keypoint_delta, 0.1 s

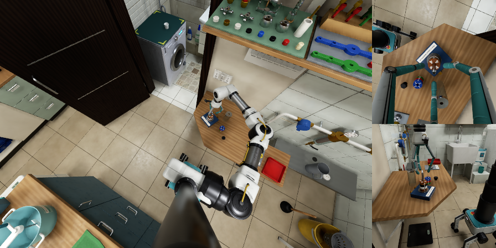R 232 1027 509, 1 100 0, 65 0 76, 59, tips 0 -35 199, 31 18 199, -31 18 199. Base. Camera 1976, 0 93 36, 100 0 0

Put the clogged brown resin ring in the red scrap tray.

R500548501498500496504500503t500500500i500501500m500500500 B500500500
